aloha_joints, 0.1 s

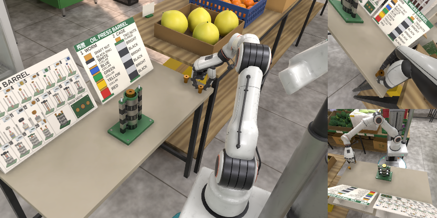R joints 75 36 82 20 77 -126, 350 -555 40, 0 0 -100, 98 18 0, 10, tips 19 43 176, 22 86 178, 9 61 98, -14 57 87, -30 57 79. Torso joints 406. Base. Camera 73 635 959, 27 -69 -67, -91 -41 6
[1.308, 0.628, 1.432, 0.347, 1.343, -2.202, 0.07, 0.019, 0.043, 0.176, 0.022, 0.086, 0.178, 0.009, 0.061, 0.098, -0.014, 0.057, 0.087, -0.030, 0.057, 0.079, 0.406, 0.000, 0.000, 0.000]

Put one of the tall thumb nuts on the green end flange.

[1.308, 0.625, 1.431, 0.345, 1.346, -2.201, 0.00, 0.025, 0.071, 0.167, 0.026, 0.061, 0.168, 0.009, 0.061, 0.094, -0.014, 0.058, 0.083, -0.030, 0.058, 0.076, 0.406, 0.000, 0.000, 0.000]
